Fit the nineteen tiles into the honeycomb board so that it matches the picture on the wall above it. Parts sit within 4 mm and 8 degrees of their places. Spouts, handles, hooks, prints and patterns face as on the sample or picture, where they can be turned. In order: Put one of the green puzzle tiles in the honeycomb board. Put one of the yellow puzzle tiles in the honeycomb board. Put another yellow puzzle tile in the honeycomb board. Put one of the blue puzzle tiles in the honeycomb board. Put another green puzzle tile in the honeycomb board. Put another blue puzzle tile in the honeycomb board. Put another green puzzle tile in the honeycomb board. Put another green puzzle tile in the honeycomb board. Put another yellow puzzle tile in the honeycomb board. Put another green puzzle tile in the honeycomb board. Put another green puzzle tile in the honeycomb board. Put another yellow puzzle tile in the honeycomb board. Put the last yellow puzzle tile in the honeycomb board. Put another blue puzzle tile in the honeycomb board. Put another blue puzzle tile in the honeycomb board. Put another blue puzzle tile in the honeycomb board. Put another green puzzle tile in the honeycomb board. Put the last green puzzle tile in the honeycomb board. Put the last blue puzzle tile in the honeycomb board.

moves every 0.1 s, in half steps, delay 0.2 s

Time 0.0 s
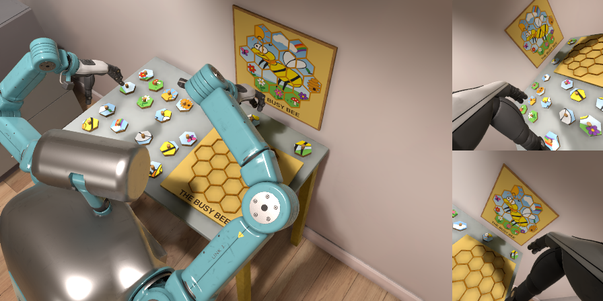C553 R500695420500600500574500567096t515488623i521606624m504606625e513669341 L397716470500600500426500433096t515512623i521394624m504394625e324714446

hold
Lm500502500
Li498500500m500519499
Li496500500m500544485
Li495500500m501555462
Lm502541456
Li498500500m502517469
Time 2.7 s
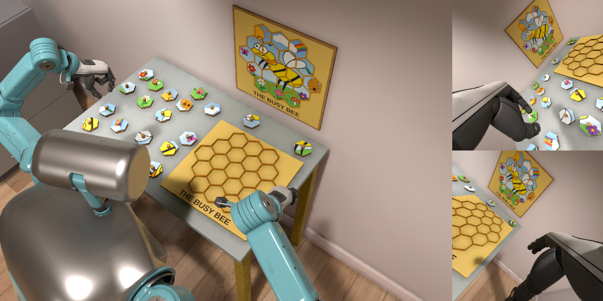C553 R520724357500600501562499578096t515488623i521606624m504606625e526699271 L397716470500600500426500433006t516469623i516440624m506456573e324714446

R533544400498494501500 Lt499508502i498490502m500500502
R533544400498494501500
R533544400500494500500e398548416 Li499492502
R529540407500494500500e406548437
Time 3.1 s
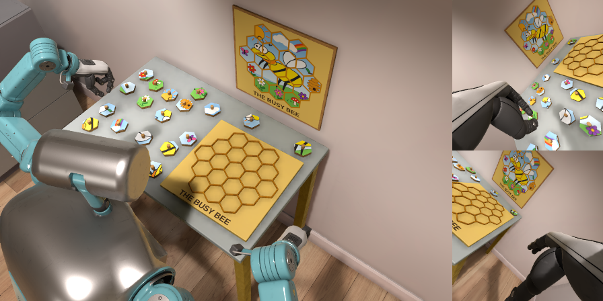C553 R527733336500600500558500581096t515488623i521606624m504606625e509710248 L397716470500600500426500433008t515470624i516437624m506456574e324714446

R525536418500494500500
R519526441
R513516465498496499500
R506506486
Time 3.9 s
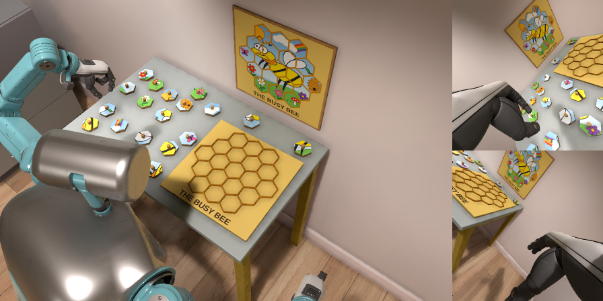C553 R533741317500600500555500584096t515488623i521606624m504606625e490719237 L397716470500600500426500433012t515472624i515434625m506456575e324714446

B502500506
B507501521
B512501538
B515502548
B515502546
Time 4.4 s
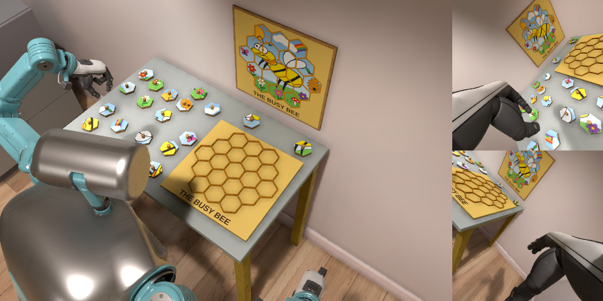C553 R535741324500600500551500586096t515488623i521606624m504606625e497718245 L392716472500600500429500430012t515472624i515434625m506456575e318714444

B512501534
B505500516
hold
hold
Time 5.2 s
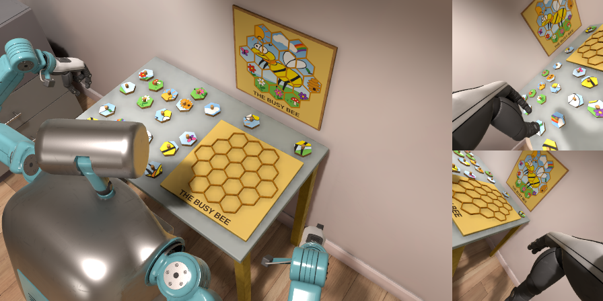C553 R538741346500600500540500592096t515488623i521606624m504606625e508718259 L379716475500600500438500422012t515472624i515434625m506456575e310714439

R500490498e487452487 L498490498e505500508
R498472498e476398478 L498472498e511494513
R498458498e476376482 L498456498502500498500e512482517
R500456498502500500500e481390490 L498456498e509474513
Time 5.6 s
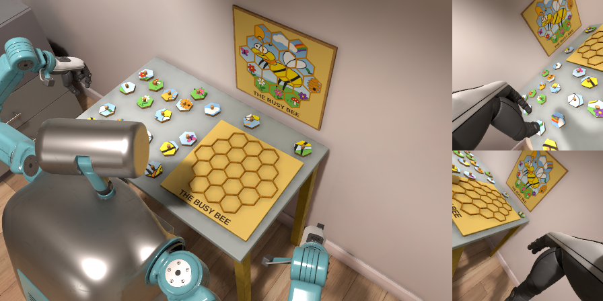C553 R538739346500600500540500592096t515488623i521606624m504606625e506708257 L378714474500600500438500422012t515472624i515434625m506456575e311714441

R500464500e487402493 L500464500e507470509
R500472502500500500500e492402499 L502472502e504470504
R502488502e494416503 L502486504498500502500e504482504
Re496454504 Le505496506
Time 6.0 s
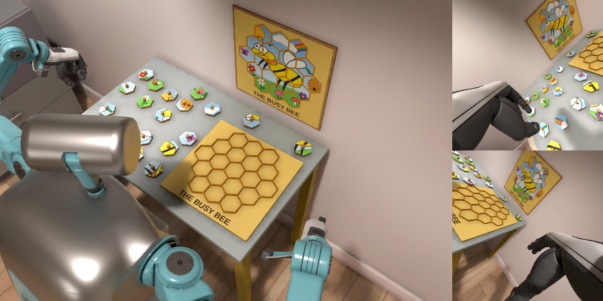C553 R538730346500600501540499592096t515488623i521606624m504606625e503686256 L378705474501600501438501422012t515472624i515434625m506456575e313708442

hold
R500500500500500500500 L502502500
hold
hold
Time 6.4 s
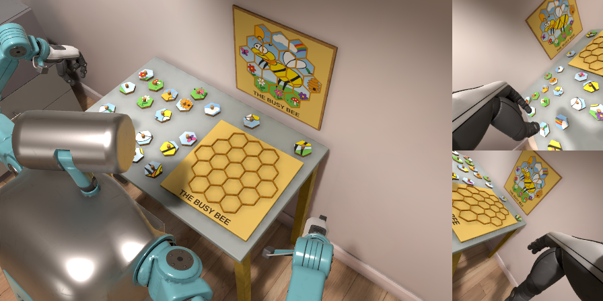C553 R538730346500600500540500592096t515488623i521606624m504606625e503680256 L379705475500600500438500422012t515472624i515434625m506456575e313707443

E496496
E482482
E466466
E461462
hold
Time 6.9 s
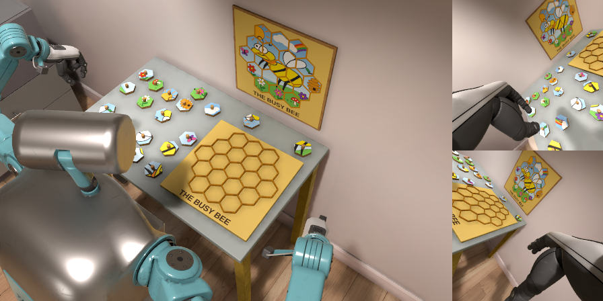C553 R538730346500600500540500592096t515488623i521606624m504606625e502680256 L379705475500600500438500422012t515472624i515434625m506456575e313707443

hold
hold
hold
hold
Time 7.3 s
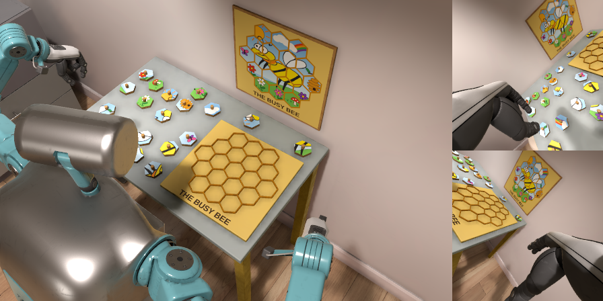C553 R538730346500600500540500592096t515488623i521606624m504606625e502680256 L379705475500600500438500422012t515472624i515434625m506456575e313707443

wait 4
L501502502498502499500
L503506505498506499500
L506510509496510499500
L509512510494512500500e506508507
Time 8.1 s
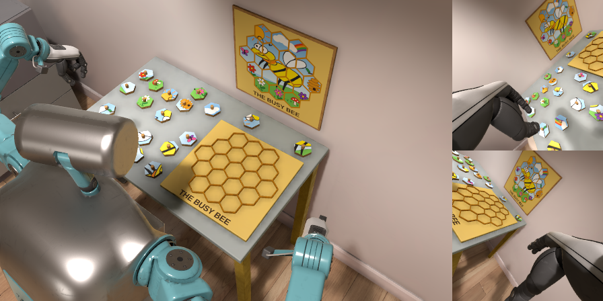C553 R538730346500600500540500592096t515488623i521606624m504606625e502680256 L379706475500600499436499423012t515472624i515434625m506456575e313708443

L509516510491514498500e511512510
L512518513491516496500e511514510
L514520515491518496500e511514510
L517524516491520496500e513512511
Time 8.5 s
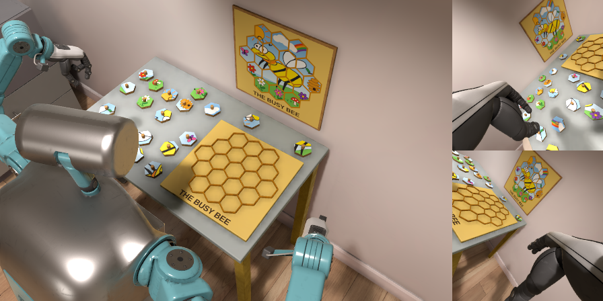C553 R538730346500600500540500592096t515488623i521606624m504606625e502681256 L381709477501600492428495431012t515472624i515434625m506456575e315710444

L520526520490522494500e513512511
L522530521490526494500e516514512
L527532522492526492500e518514514
L531534523492526492500e521514515
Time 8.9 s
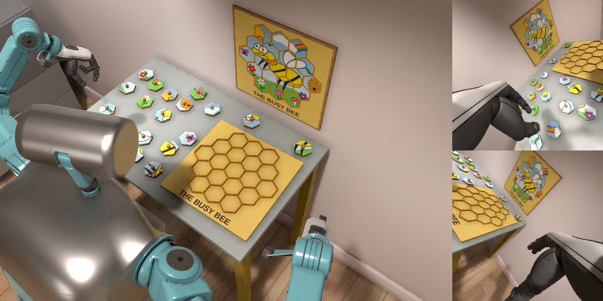C553 R538730346500600500540500592096t515488623i521606624m504606625e502681256 L385714481503599485418494443012t515472624i515434625m506456575e318712447

L533536524492528492500e524514519
L535538524494528491500
L537540523495528491500
L540540525495528491500e528506521
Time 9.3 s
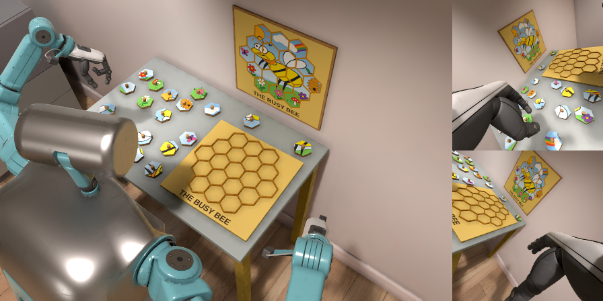C553 R538730346500600500540500592096t515488623i521606624m504606625e502681256 L393723486505597478407496464012t515472624i515434625m506456575e322715450

L542542526497526490500e528502521
L542542526499524490500e528500519
L540542527502524491500e528498519
L536542526505522495500e528492521
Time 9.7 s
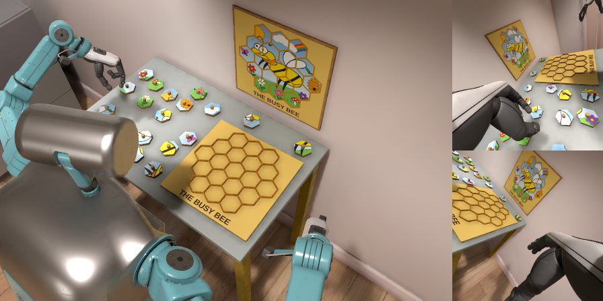C553 R538730346500600500540500592096t515488623i521606624m504606625e502680256 L402732491507597475402503482012t515472624i515434625m506456575e329716455

L534542526505520497500e528492519
L531540529507518496500e528488519
L527536530509516495500e525486516
L520534530510514497500e525484516
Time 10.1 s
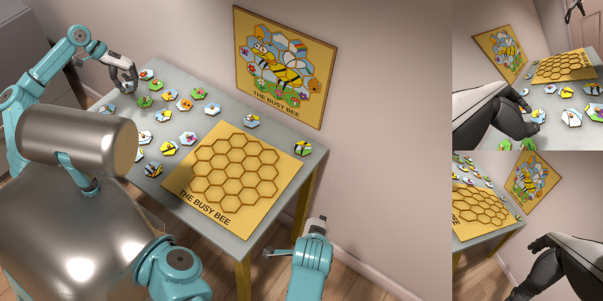C553 R538730346500600500540500592096t515488623i521606624m504606625e502681256 L409740497507597478400506497012t515472624i515434625m506456575e335714459

L516532529511514501500e523482515
L511530532513512501500e520482513
L507526533513510503500e520480511
L502520531513508503500e517482508
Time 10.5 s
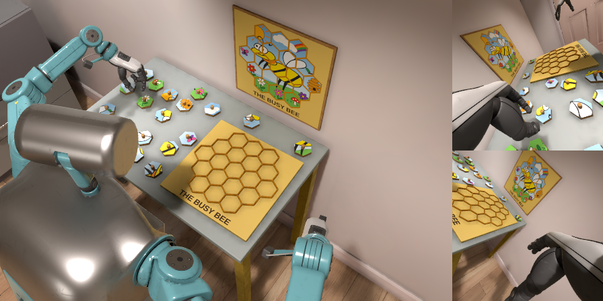C553 R538730346500600500540500592096t515488623i521606624m504606625e502681256 L412747504505599485400506508012t515472624i515434625m506456575e340711463

L500516529513506503500e515484508
L497514528513506503500e513484509
L495512526511504503500e510484508
L494508522509504504500e507486502
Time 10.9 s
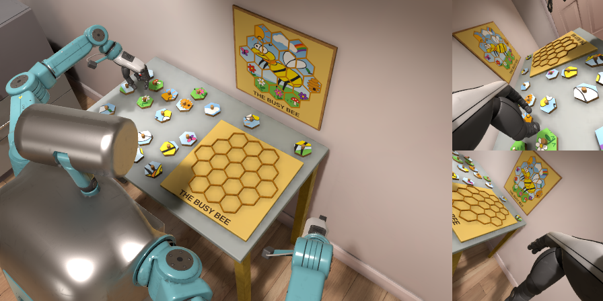C553 R538730346500600500540500592096t515488623i521606624m504606625e502681256 L412750510502600493401503512012t515472624i515434625m506456575e344707464

L494506518509504502500e507490504
L496502516507502502500e504494501
L496502509e502494501
hold
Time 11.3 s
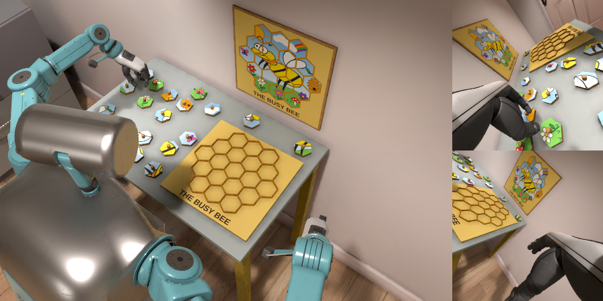C553 R538730346500600500540500592096t515488623i521606624m504606625e502681256 L410751515500600500401500515012t515472624i515434625m506456575e345705465

L501500502
hold
L500500500
hold
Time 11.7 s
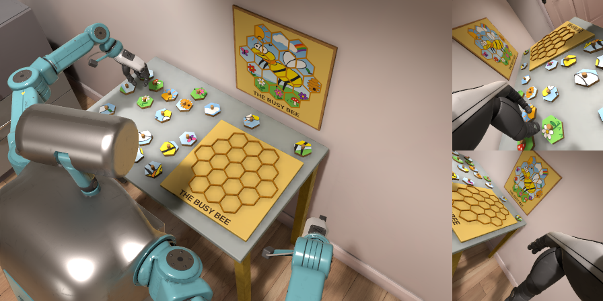C553 R538730346500600500540500592096t515488623i521606624m504606625e502681256 L410751515500600500401500515012t515472624i515434625m506456575e346704465

L500502500
L500514500
L500530500502500499500
L500546500
L499554498
L500546500
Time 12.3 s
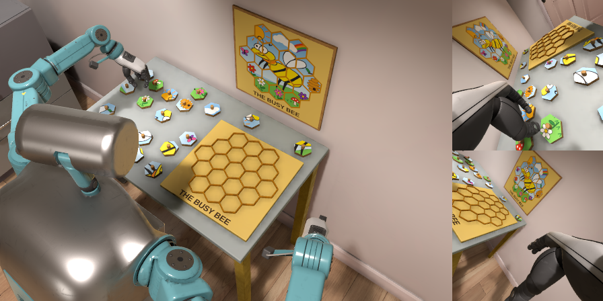C553 R538730346500600500540500592096t515488623i521606624m504606625e502681256 L410757515500600500401500515012t515472624i515434625m506456575e345706465

L500530500
L500516500
L500508500
hold
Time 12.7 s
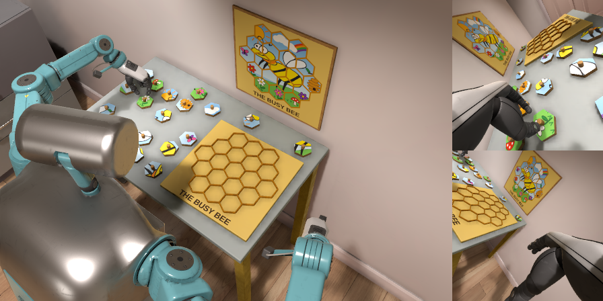C553 R538730346500600500540500592096t515488623i521606624m504606625e502681256 L410764515500600500401500515012t515472624i515434625m506456575e346709465

hold
hold
L500508500
L500518500t500498500i500502500
L500526500t500496499m500500499
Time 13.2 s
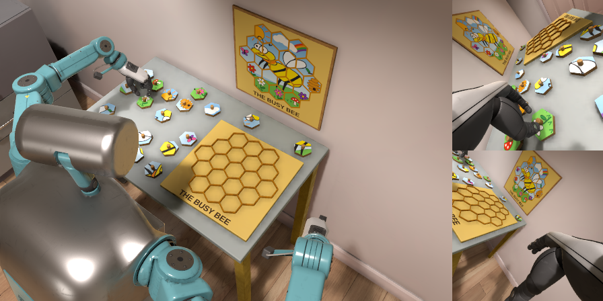C553 R538730346500600500540500592096t515488623i521606624m504606625e502681256 L410765515500600500401500515012t515472624i515434625m506456575e346709465

L500526500t500498500i500501500
L500522500t500497500i500502500
L500514500t501494499i501505499m500500498
L500508500t500497500i500504500m500500501
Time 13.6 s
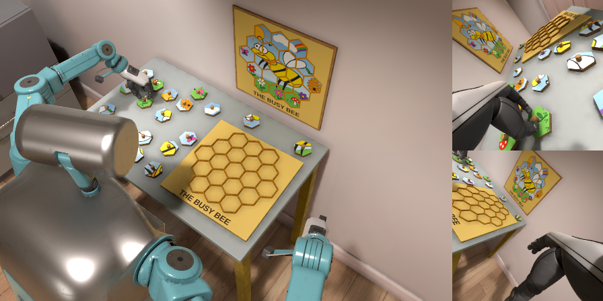C553 R538730346500600500540500592096t515488623i521606624m504606625e502681256 L410770515500600500401500515009t515470624i515436625m506456574e347712465

Lt500497500i500503500m500500501
Li500502501
Lt500497500i500504500
Lt500502500i501505500
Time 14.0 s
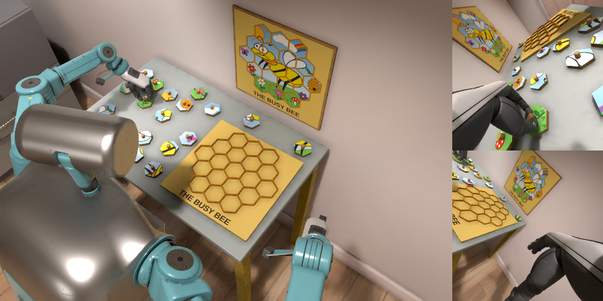C553 R538730346500600500540500592096t515488623i521606624m504606625e502681256 L410771515500600500401500515003t515466624i516440626m506456574e347712465

Lt500499500i500503499
Lt500494498i501505498m500500498
Lt501489497i501508497m500500497
Lt501489497m500500497
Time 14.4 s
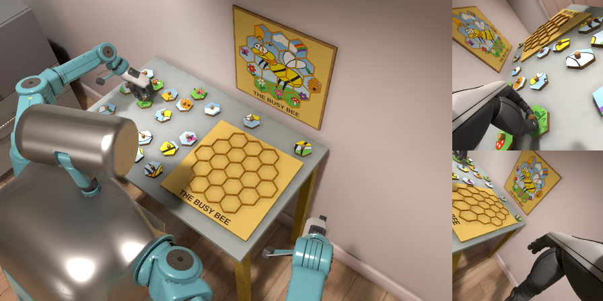C553 R538730346500600500540500592096t515488623i521606624m504606625e502681256 L410771515500600500401500515001t515466624i516443625m506456573e347712465

L500498500i501509497m500500497
L500490500m500500497
L502478499m500500497
L503462497m500500497
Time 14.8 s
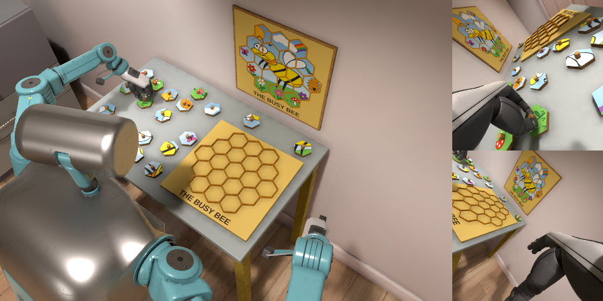C553 R538730346500600500540500592096t515488623i521606624m504606625e502681256 L410771515500600500401500515000t515465624i516443625m506456570e347712465

L506452490498502501500
L515450471500504500500m500500497e485474498
L531456446500506500500
L547470419500508500500m500500497
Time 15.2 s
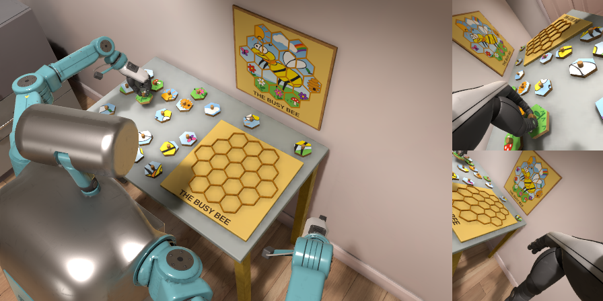C553 R538730346500600500540500592096t515488623i521606624m504606625e502681256 L412762513500600500401500516000t515465624i516443625m507456567e345708465

L557488402498510501500
L561496395498512501500
L562498392500512500500m500499498e502498501
L564500392500512500500e514496507
